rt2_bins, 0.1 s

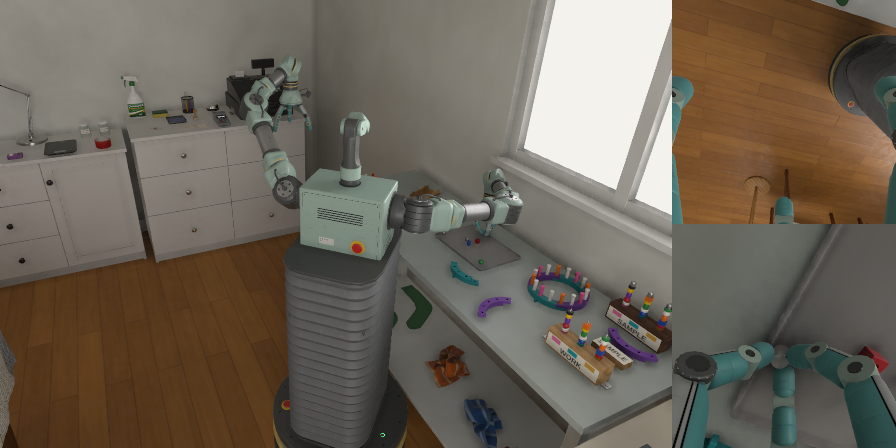R 567 -425 23, 0 -1 -100, -70 72 -1, 11, tips 0 -17 146, 10 5 146, -10 5 146. L 498 415 398, 0 0 -100, 0 -100 0, 142, tips 0 82 147, 71 -41 147, -71 -41 147. Base. Camera -1323 -427 1044, 82 29 -49, 34 -94 2

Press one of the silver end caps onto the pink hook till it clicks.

0 125 126 139 128 128 128 255 128 128 128 128 128 128 128 128 128 128 128 128 128 128 128 0 128 128 128 128 128 128 128 128 128 128 128 128
